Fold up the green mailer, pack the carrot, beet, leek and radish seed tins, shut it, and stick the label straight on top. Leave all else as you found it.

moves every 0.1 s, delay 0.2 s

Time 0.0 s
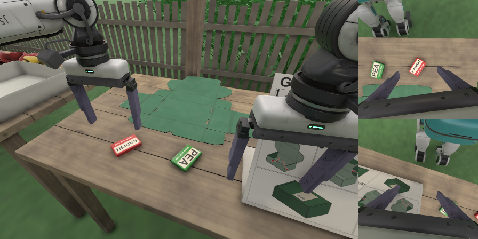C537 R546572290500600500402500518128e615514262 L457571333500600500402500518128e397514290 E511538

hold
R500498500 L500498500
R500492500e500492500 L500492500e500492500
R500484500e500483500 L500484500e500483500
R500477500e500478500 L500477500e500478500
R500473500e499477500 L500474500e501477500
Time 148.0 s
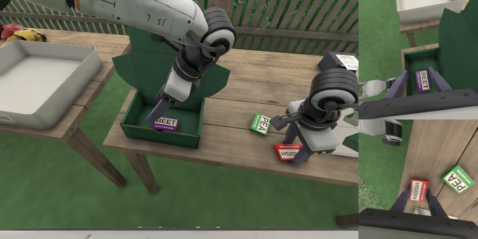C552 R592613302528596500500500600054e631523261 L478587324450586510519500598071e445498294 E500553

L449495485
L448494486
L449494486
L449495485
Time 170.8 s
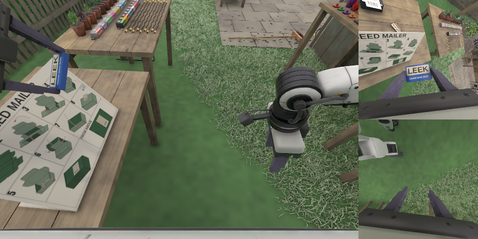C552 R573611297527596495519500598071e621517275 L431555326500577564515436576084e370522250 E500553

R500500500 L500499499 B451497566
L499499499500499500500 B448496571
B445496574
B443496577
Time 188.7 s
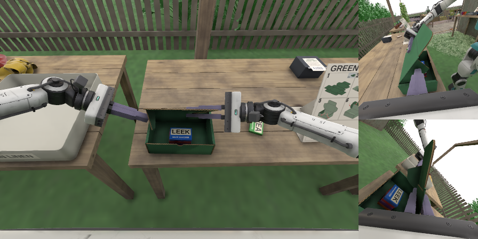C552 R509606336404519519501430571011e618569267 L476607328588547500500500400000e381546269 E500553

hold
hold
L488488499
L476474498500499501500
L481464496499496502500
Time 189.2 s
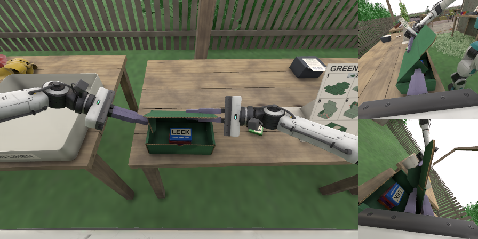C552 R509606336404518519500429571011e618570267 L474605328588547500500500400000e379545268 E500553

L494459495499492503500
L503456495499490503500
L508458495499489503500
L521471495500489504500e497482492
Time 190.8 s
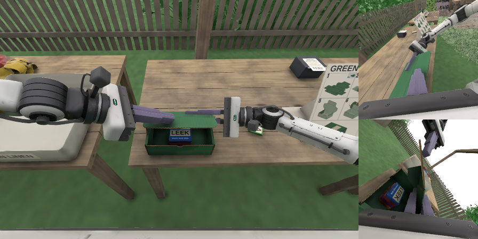C552 R509607335403518517499428569012e617571267 L498588314577557530535501407000e380523269 E500553

R501502501503501500500 L498532498e500525503
R501503500504501500500 L497535504e502525505
R500503499505501500500e501502497 L498534510e505521507
R500503499505501499500e499507493 L498531513e507516509
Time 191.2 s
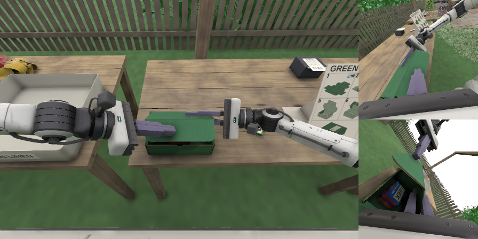C552 R509608334403516519499422563012e617573265 L498600311577556529535500406000e380533270 E500553

R500503499504501499500 L498526513e506511508
R500504497506501500500 L498521511e505510506
R499507496509500500500e496515488 L497518506e502511502
R499508495511500500500e493519485 L497516502e500513498
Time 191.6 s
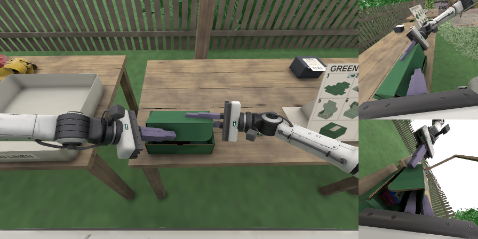C552 R509610334404515522500416555011e617576262 L498610315578557528534500406000e383538273 E500553

R499509494511499500500e492519485 L497513499500498501500e498512496
R498508495511499500500e490519486 L497509498e498510495
R498508495510499500500e487522484 L497505499e498508495
R499508495509499499500e486521484 L498502501
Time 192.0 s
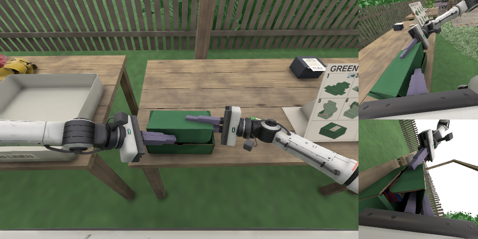C552 R509613333404511525500408540011e613585255 L498615313577557528535499406000e382543272 E500553

Re490514490 L498501502
R500505497
L498500503
hold
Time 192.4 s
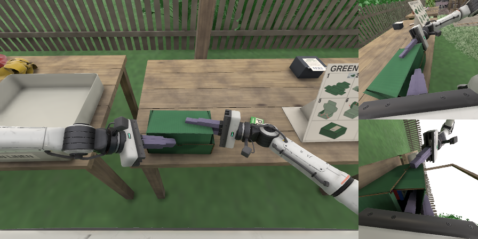C552 R509614332404509525500406533011e610590251 L498616312577557529535500406000e382545271 E500553

L498497501500501501500
L496489496497503504500e503472508
L495481490495505506500e508451512
L494481488494506507513e512440513
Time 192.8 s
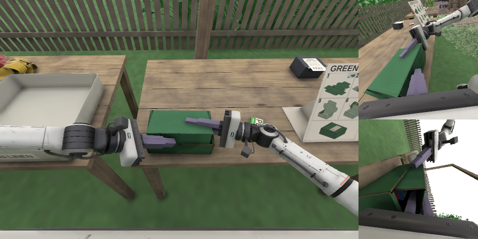C552 R509614332404509526500406533011e609590251 L497615312577558527534499406000e382539273 E500553

L494486492494505506500e515450510
L495489499496503504500e515462507
L496492503498502503500e509478503
L498492503498502502500e500496498
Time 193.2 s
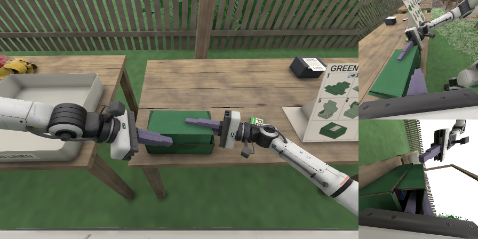C552 R509614332404509525500405532011e609590251 L495606308573567516527494404013e388518277 E500553

L498492501497502502500e493506495
L497492501497502503500e493508495
L497492501498502503500e495506496
L496490505497504504522
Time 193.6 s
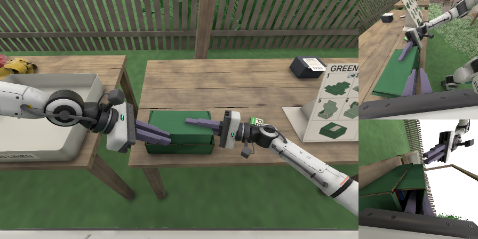C552 R509614332404509525500405532011e610590251 L494603309570570511524492403013e387518276 E500553

L492483514493506507500
L492481522491509509540
L496489526490510510540
L500502529490510511540
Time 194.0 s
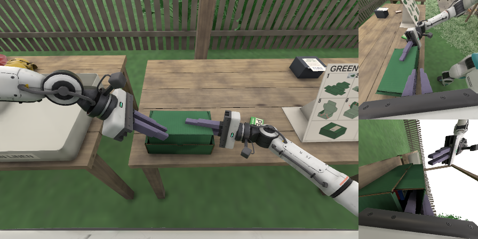C552 R509614332404509525500405532011e610590251 L491596315564577499516485402032e388519278 E500553

L502513532490509511522
L504519533491509510523
L504520532492508510500
L504519529493507509506
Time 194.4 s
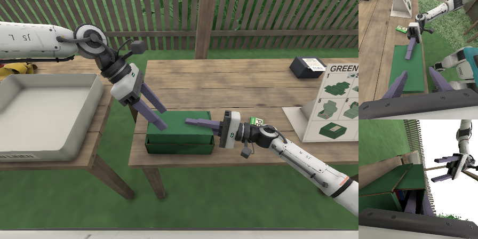C552 R509614332404509525500405532011e609590251 L491599327551584480506473404084e407522293 E500553

L503522522495505507500
R500502499500499500511 L501528515497503505500
R500503498 L498527508
R500504498 L498521504500500501500
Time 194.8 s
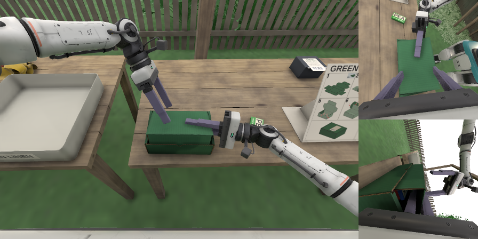C552 R509614332404509525500405532011e609590251 L493608337539586466500463407100e428532301 E500553

R500505498 L499511502
R501506497 L499510500
R512504496499500500500e505501491
R526503492e510500483
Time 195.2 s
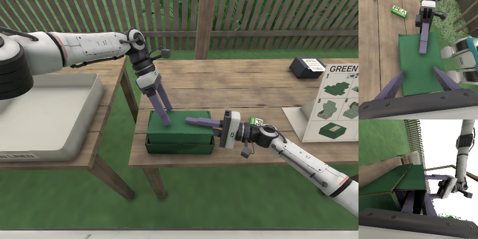C552 R509615332404509524499405532021e609590252 L493614339538586466499463407098e430534302 E500553

R537503492e513498479 L499509500499500501500
R539503492e512497479
R539503493e511497480
R539503493e510497481
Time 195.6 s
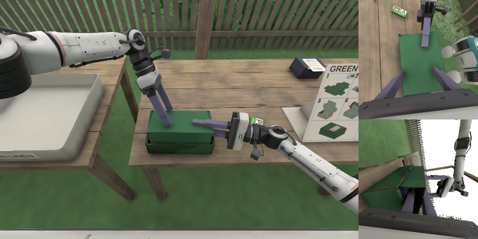C552 R518613329403509524499405532021e614589245 L493613339538586466499464407099e430534302 E500553

R536498492e508497483
R534498492e507496484
R534498493e506496486
R531497494e505497488
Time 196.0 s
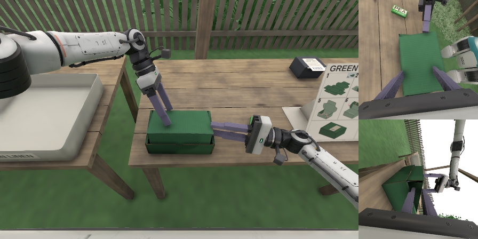C552 R534613325404510525499405532022e618587237 L493614339538586466499464407098e429534301 E500553

R520498496e503499493
hold
hold
hold
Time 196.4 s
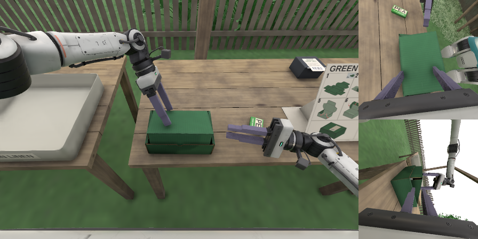C552 R545612322404510525499405532022e620587233 L493613339538586467499464407098e429534301 E500553

hold
hold
R499502502
hold
hold
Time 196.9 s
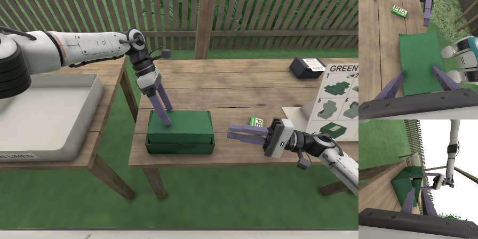C552 R545612322404509525499405532022e619587234 L493613339538586466499464407098e429534301 E500553

hold
Re500500501 L498511497505500501500e489492498
L499514495512500501500
L499515494514499501500
L499515494514500500500
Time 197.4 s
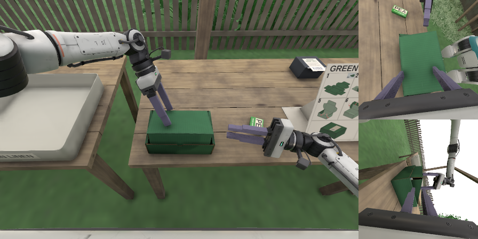C552 R545612322404509525499405532022e619587234 L493614339538589473499471404099e424529300 E500553

L499515495514500500500
L499515496513500500500
L499514496509500500500
L499511497505500500500
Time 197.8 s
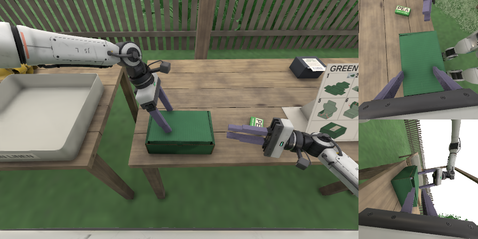C552 R545612322404509525499405532022e619587234 L493618337538593498500498400099e416523297 E500553

L499498497
L499486497498501501500
L501473500498500500500
L500470500498500500500
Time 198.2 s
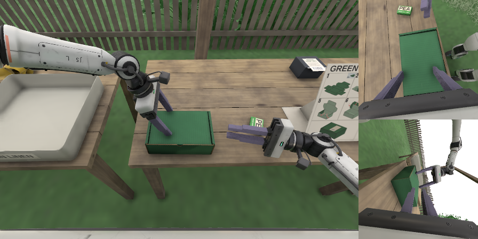C552 R545612322404509525499405532022e619587233 L493618336537593502500502400100e414520295 E500553

L500482500
L500495500
hold
hold
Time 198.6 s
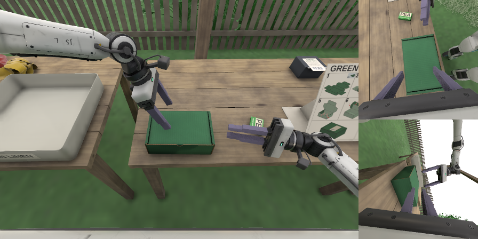C552 R545612322404509525499405532022e619587233 L493608336537593500499500400100e413516294 E500553

hold
L501500499499499499500e501498500
L502499496497498497500e498499499
L503498494495496495500e494502498
R500500500 L504497493494495493500e491505497
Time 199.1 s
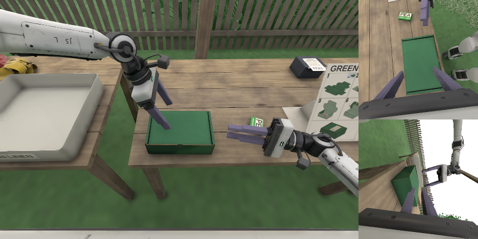C552 R545612322404509525499405532022e619587233 L494608336539592499501498400100e413516294 E500553

L506495492492494491500e489506496
L507493491491492488500e487509496
L507490492490490486500e484509494
L507487493488489485500e483510493
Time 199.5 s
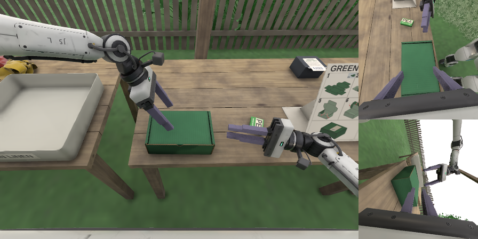C552 R545612322404509525499405532022e619587233 L496606333549587494508488401100e408518292 E500553

L507483496487487484500e482512492
L506479500487485482500e480513490
L503476505486484480500e479513488
L499473511486482479500e478514486
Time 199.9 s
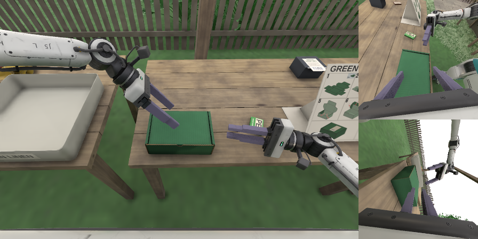C552 R545612322404509525499405532022e619587233 L499600330570571491521467408100e400523288 E500553

L494472517486480479500e477515484
L488471521486479479500e477515482
Re501500500 L480471527486477478500e478513480
L472472532485475478500e477513477
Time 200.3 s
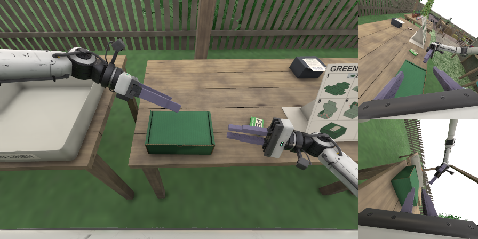C552 R545613322404509525499405532022e619587233 L497588336589545502531441425100e390530282 E500553

L463476535485474479500e477514477
L454479537486474480500e479512475
L446484537486473480500e481510475
L439489536486473481500e482510473
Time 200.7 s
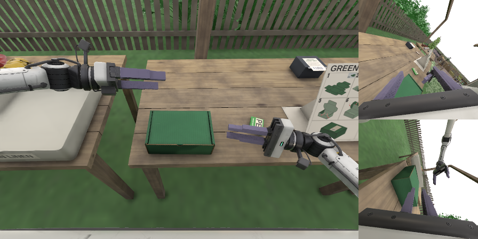C552 R545612322404509525499405532022e619587233 L480575352593516535530415457100e381534271 E500553

L433495532486473482500e483509472
L428500527486473483500e484505471
L426505521487474484500e486504472
L426509515487475485500e488503473
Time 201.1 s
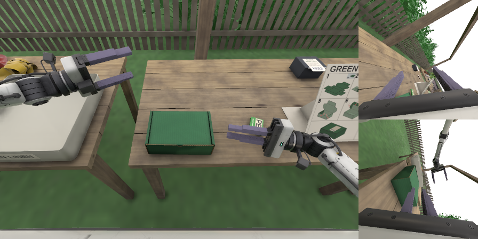C552 R545612322404509525499405532022e619587233 L451573366574503568516402487100e374537259 E500553

L426513509487476485500e489502472
L429513504489478486500
L433515499489479488500
L438515495490481489500
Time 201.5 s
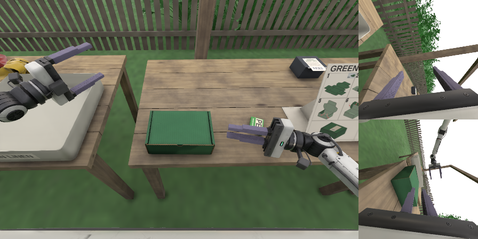C552 R545612322404509525499405532022e619587233 L419578370546505589494401508100e369538248 E500553

L444515491491483490500
L450515490492485490500
L457513489493487491500
L464512489494489493500
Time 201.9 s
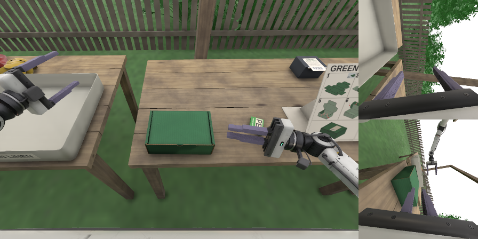C552 R545612322404509525499405532022e619587233 L396584367525512596477404518100e366538238 E500553

L471509490495491495500
L478507492496493496500
L484505494498495497500
L491503497499497498500
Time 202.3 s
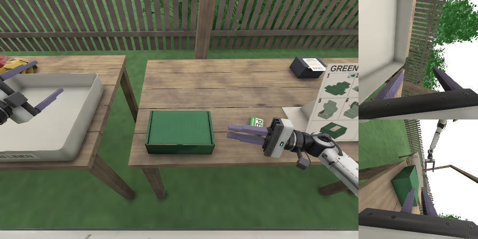C552 R545612322404509525499405532022e619587233 L381588362512518598464409521100e366537232 E500553

hold
hold
L500500500
hold
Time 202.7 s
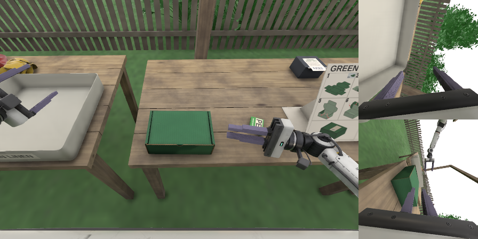C552 R545612322404509525499405532022e619587233 L378589361508519598461410521100e366537232 E500553

hold
B495500493
B486500481
L501499499 B475501467
R501499498 L501498499 B466501454
L501499500 B458502443
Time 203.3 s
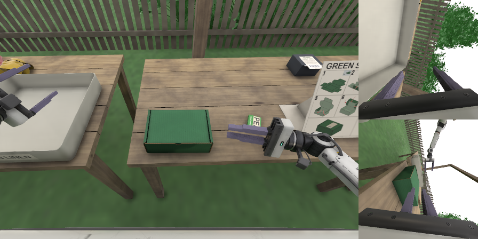C552 R545612322404510525499405533022e620586229 L378590361509519598461410521100e366537232 E500553

R501500499 B453503436
R501500499 L501499499 B449503431
B447504428
L500500500 B447504428
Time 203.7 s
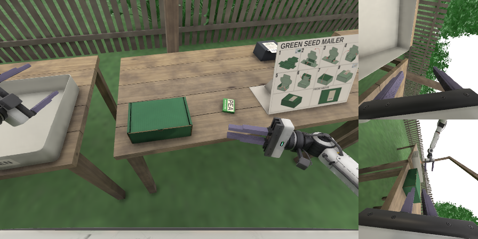C552 R545612322404510525499405532022e620586233 L379590361509519598461410521100e366537232 E500553

B451503432
B456502439
B463502448
B471502460
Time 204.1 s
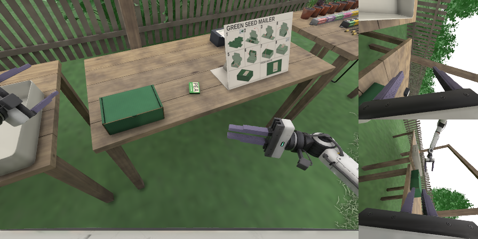C552 R545612322404509525499405532022e620586229 L379589362508519598461410521100e366537233 E500553

R499500501 L499501500 B480501473
L499501500 B491500487
R498500501 L499501499 B501500495
B510500496
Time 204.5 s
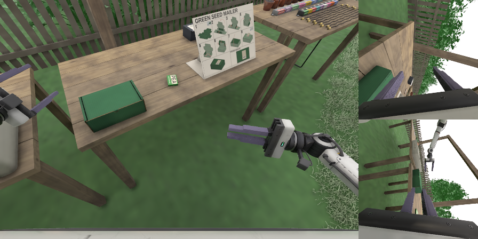C552 R545612322404509525499405532022e620587234 L378589361508519598461410521100e366537232 E500553

R499501501 L499501501 B518500491
B526499485
B534499480
B541499476
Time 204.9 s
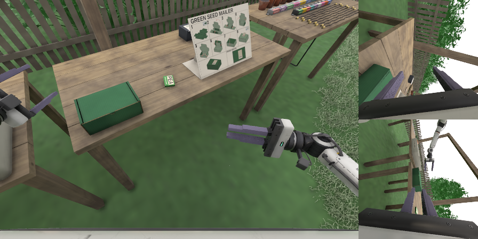C552 R545612322404509525499405532022e620587235 L378589361508519598461410521100e366537235 E500553

R501500501 L501501502 B547499473
B553499470
B558498467
B562498464
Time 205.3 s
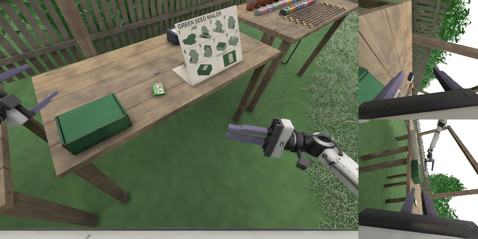C552 R545612322404509525499405532022e620587234 L378589361509519598461410521100e366537232 E500553

B565498462
B567497461
B569497461
B569498461
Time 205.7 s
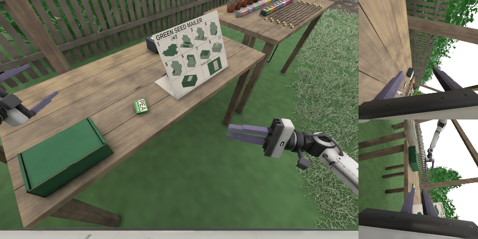C552 R545612322404510525499405532022e620586233 L378590361509519598461410521100e366537232 E500553

B569498461
B567497462
B564497463
B559498465
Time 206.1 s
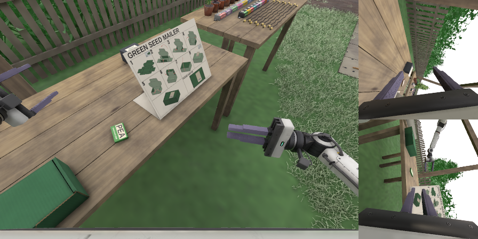C552 R545612322404510525499405532022e620586235 L379590361509519598461410521100e366537238 E500553

B555499468
B550499472
B544499476
B536499479
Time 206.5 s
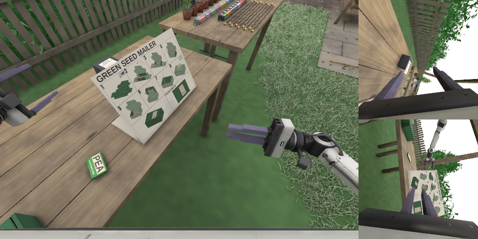C552 R545612322404510525499405532022e620586233 L378590361508519598461410521100e366537232 E500553

B529499483
R499500499 L499499498 B521500488
B513500493
B505500497
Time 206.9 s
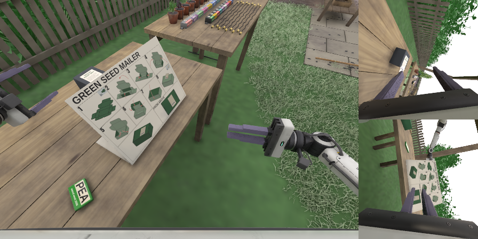C552 R545612322404509525499405532022e619587234 L378590361508519598461410521100e366537233 E500553

hold
hold
hold
hold
